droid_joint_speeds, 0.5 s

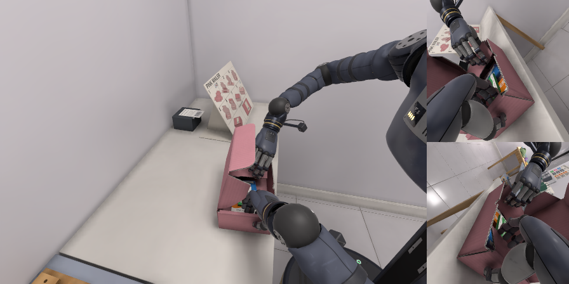R joints 48 56 -75 117 79 -36 -52, 433 -101 57, 35 16 -92, -10 99 13, 62, tips 15 16 124, 20 95 124, 2 91 124, -13 79 122, -27 81 109. L joints 7 36 -24 124 56 -66 -53, 416 109 53, 37 -7 -93, -7 99 -11, 20, tips 15 -36 121, 20 -72 125, 3 -70 125, -13 -65 122, -27 -66 109. Torso joints 685. Base. Camera 413 461 543, 25 -79 -56, -96 -28 -4

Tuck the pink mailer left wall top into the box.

[0.16, 0.07, 0.11, 0.34, -0.08, -0.26, 0.45, 0.57, 0.001, 0.011, -0.002, 0.000, -0.010, 0.000, 0.000, -0.009, -0.001, 0.000, -0.005, 0.000, 0.001, -0.003, 0.000, -0.05, 0.02, 0.03, 0.09, 0.02, 0.05, 0.01, 0.93, -0.004, 0.036, 0.014, 0.000, -0.023, 0.008, 0.000, -0.014, 0.005, 0.000, -0.007, 0.001, 0.000, 0.000, 0.000, 0.002, 0.000, 0.000, 0.000]
